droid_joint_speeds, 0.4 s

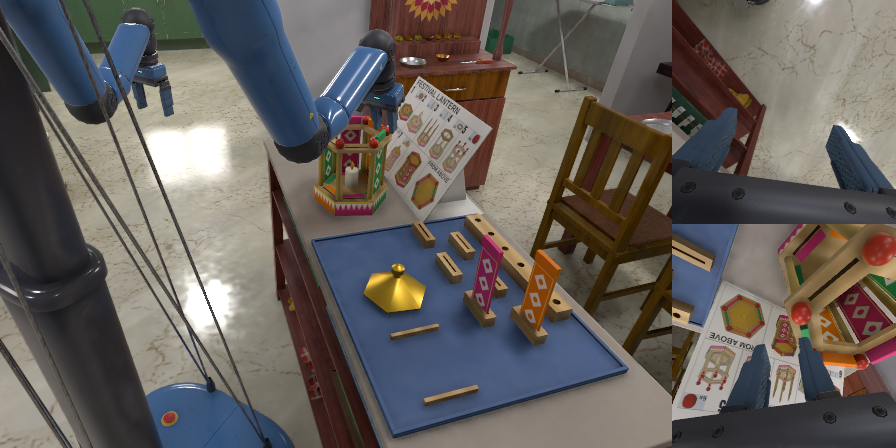R joints 0 24 88 -1 -91 2, 655 -218 1072, 38 -2 -93, 4 100 0, 32. L joints 27 17 96 0 -114 -27, 482 418 1041, 0 0 -100, 0 100 0, 94. Torso joints 842. Base. Camera -376 -631 1535, 72 38 -57, 49 -87 3

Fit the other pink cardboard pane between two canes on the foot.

[0.29, -0.46, 0.69, -0.08, -0.09, 0.10, 0.18, 0.00, 0.00, -0.01, 0.00, 0.00, 0.00, 0.00, 0.000, 0.000, 0.000, 0.000]
